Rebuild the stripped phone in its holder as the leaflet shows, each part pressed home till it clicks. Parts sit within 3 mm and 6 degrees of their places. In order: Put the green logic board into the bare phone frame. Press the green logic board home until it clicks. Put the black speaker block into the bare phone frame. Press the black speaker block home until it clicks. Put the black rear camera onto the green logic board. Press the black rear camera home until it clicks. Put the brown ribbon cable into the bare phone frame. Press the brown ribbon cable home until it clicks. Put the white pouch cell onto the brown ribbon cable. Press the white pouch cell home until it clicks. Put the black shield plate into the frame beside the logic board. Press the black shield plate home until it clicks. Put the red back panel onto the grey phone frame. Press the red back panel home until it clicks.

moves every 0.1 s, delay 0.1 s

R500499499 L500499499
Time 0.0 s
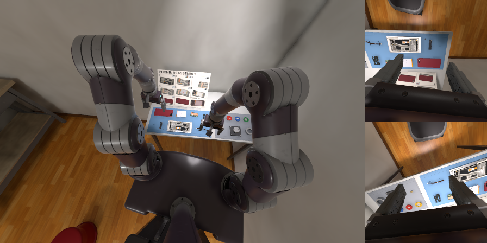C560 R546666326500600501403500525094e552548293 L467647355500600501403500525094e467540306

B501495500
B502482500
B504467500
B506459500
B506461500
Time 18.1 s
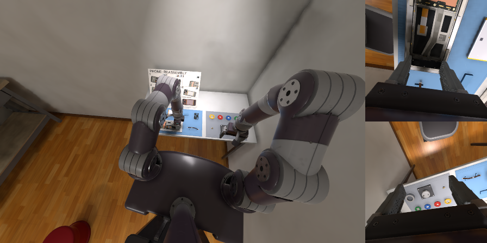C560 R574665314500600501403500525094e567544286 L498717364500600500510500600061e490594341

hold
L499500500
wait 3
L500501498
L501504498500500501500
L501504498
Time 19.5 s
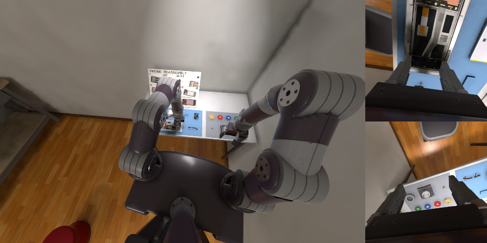C560 R574665314500600501403500525094e567545286 L498719363499600500510500600061e491595342

hold
hold
L500498500
L500495500
L499494499
L498495499
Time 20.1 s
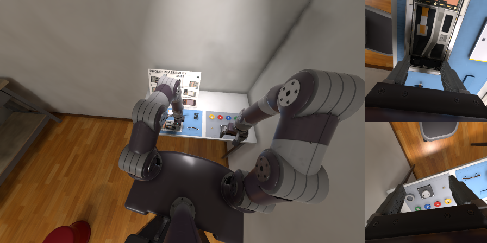C560 R574665314500600501403500525094e567545286 L498718364499600500510500600066e491595342

L498497500500499499460
L498499500500499499460
L498501499500500500466
L499502499
L500502499
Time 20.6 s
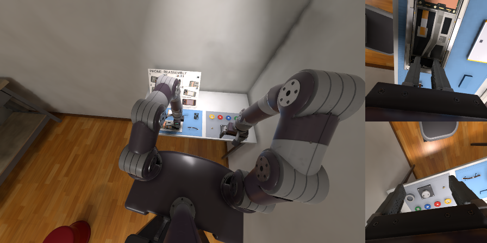C560 R574665314500600501403500525094e567545286 L497717364500600500509500600024e490594342

L500502499
L500503499
L500504499
L500504499
L500505499
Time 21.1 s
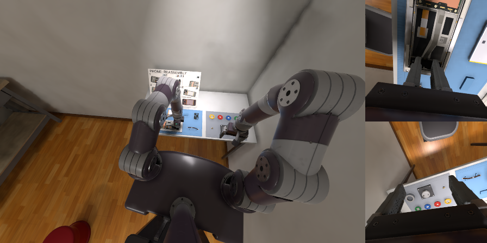C560 R574665314500600501403500525094e567545286 L497719364500600500509500600024e490595342

hold
hold
L500499499
L498493499500500500492
L492484498
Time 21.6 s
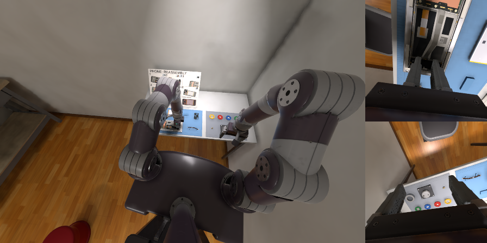C560 R574666315500600501403500525094e567545287 L497719364500600500509500600024e490596342

L484479497500498500500
L477482496500488500500
L472488496500476500500
L469492497500465500500
L470495497499459500500
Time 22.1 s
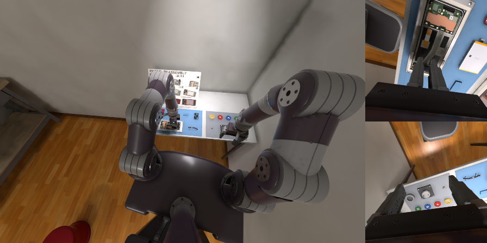C560 R574665314500600501403500525094e567544286 L488711363500600501492499600016e483587342

L469496497499456500500
L469497496500456501500
L469498496500456501500
L470500496500456500500
L470501497500456500500
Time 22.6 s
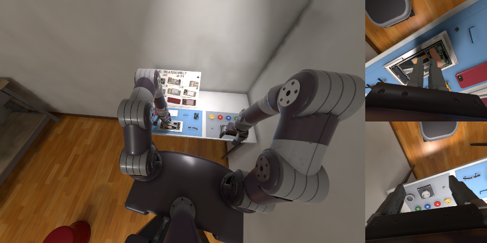C560 R574665314500600501403500525094e567544286 L472710361500600500424500565016e471585342

L469502497500456501500
L470504497500456501500
L471506496500457501500
L473509496500463501500
L477512497500473500500
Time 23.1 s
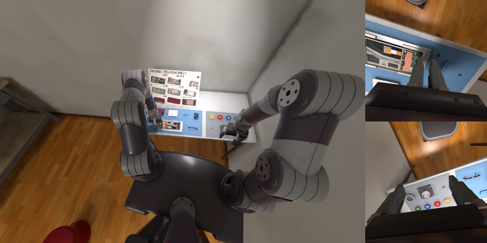C560 R574665314500600501403500525094e568544286 L456712360500600500401500489016e458587342

L486510498500484500500
L495507499
L499503499501498501500
hold
hold
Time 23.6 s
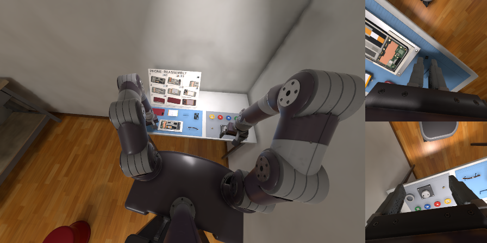C560 R574665314500600501403500525094e568545286 L449717360500600500407500462016e453592342

L501499499500501500500
hold
hold
L499501500
L498504501
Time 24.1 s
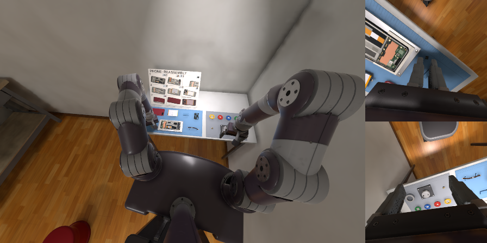C560 R574665314500600501403500525094e568545286 L449717360500600501407500463016e453592342

L498508501
L499510499
L500511499
L500511499
L500507499
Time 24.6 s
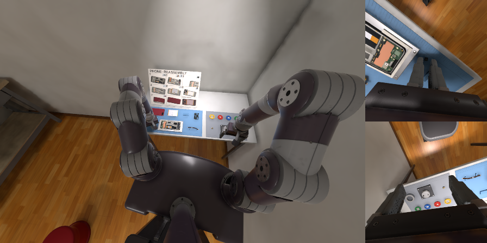C560 R574665314500600501403500525094e568544286 L449721360500600500407500463016e452596343

L500503499
hold
hold
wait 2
L501499499
L501499500500500500497
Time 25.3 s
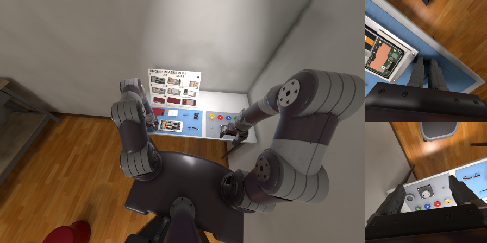C560 R574665314500600501403500525094e568545286 L449724360500600501407500463016e452598343

hold
L501499499500500500497
hold
L500499499500500500497
hold
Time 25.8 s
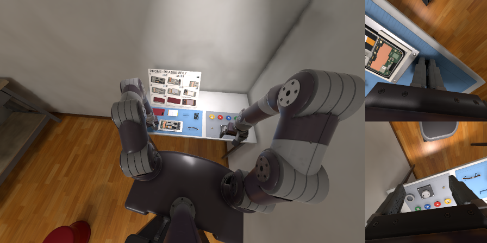C560 R574665314500600501403500525094e568545286 L449724360500600500407500463006e452598344

hold
hold
L501494499
L501487499
L502483500
L504482501500498500500
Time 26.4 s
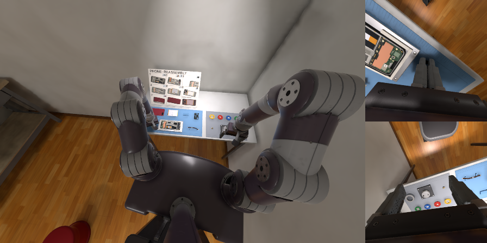C560 R574665314501600501403500525094e568544286 L449721360500600500407500463006e452596343

L508483504500488500500
L512486507500475500500
L515490509500464500500
L516494509500458500500
L516497510500455500500
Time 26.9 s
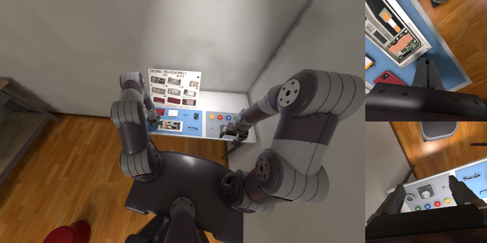C560 R574665314501600501403500525094e568545286 L454714363500600501424500435006e457590343

L517500510500455500500
L516504509500462500500
L514507508500471500500
L509508504500483500500
L504506501501493500500
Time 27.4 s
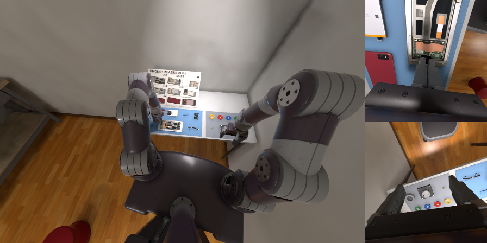C560 R574665314500600501403500525094e567544286 L462715369500600500485500401006e463592345

L501503500
hold
hold
hold
L499501500
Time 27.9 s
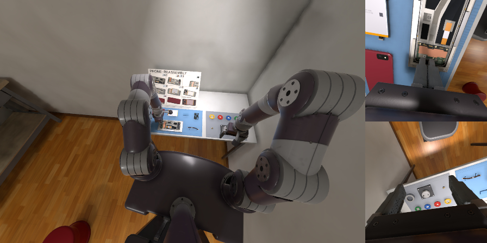C560 R574665314500600501403500525094e568544286 L463717369500600500491500400006e464594345

L499504500
L499504500
hold
L500500499
hold
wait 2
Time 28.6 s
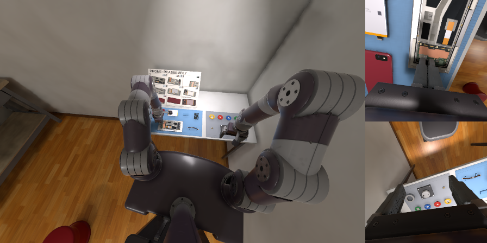C560 R574665314500600501403500525094e568544286 L462719370500600500491500400006e464596346

L500499499500500500505
hold
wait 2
L500498499
L501495499
L503494499
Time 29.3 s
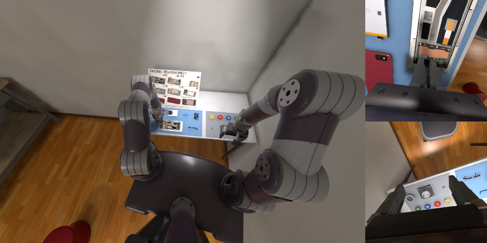C560 R574665314500600501403500525094e568544286 L462719370500600500491500400011e464596345

L505495498
L507497498500499500489
L507499499
L506500499
L504501499
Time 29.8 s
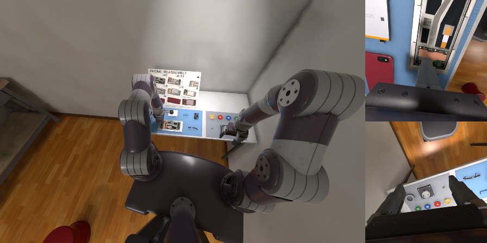C560 R574665314500600501403500525094e567544286 L465717369500600500492500400000e466594345

L502502499
L500503499
L500503499
L500503499
L500503499
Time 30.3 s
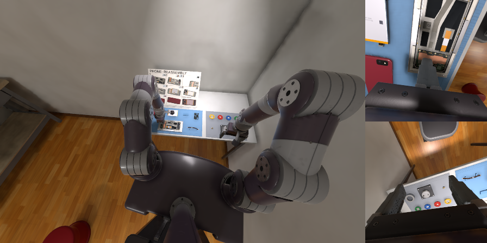C560 R574665314500600501403500525094e567544286 L466719369500600500492500400000e466596346

L500503499
L500503499
hold
hold
L500498499
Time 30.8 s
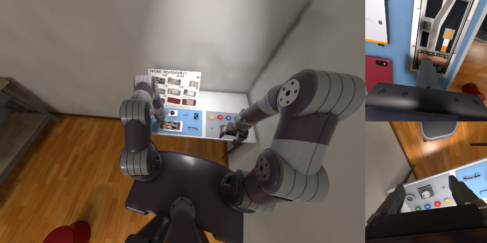C560 R574665315500600501403500525094e567545287 L466719370499600501492501400000e466596346

L502491499500500499518
L511483498
L522478495
L534480493
L542486492
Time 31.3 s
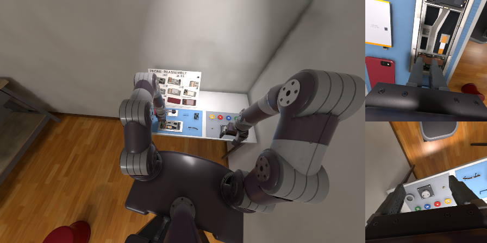C560 R574665314501600500403500525094e568544286 L471714368500600501492501400018e470590344

L546492492
L546496493
L546499492
L547501492500500500500
L547504492
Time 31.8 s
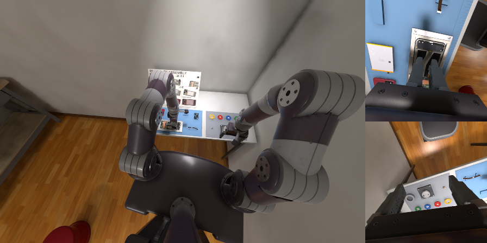C560 R574665314501600500403500525094e567544286 L494710365500600500492500400018e487587341

L546507493
L537511493
L527513495
L515511498
L506507499
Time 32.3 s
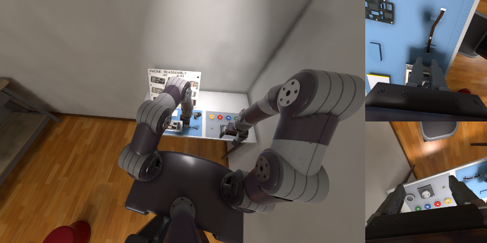C560 R574665314500600501403500525094e567544286 L514714362499600500492500400018e501593337

L501504499
hold
hold
hold
L500501498
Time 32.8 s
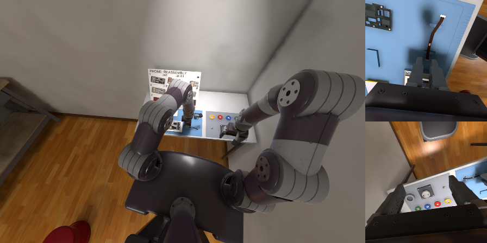C560 R574665314500600501403500525094e567544286 L516717362500600500492500400018e503595337

L501503497
L501505497
L500507498
L500508499
L500508500
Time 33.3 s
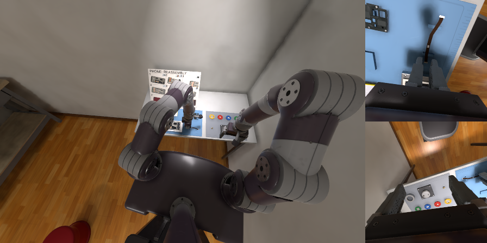C560 R574665314500600501403500525094e567544286 L517720361500600500492500400018e503597337

L500505500
L499503499
hold
hold
hold
L499499499500500500497
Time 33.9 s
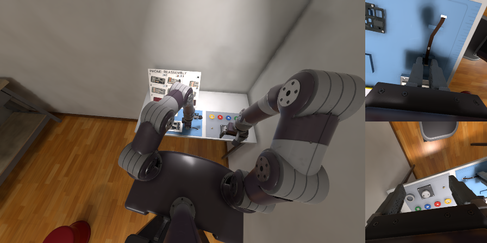C560 R574665314500600501403500525094e567544286 L517722361500600500492500400018e503600337

L499499499500500500496
hold
L500499499500500500497
hold
L500499499500500500497
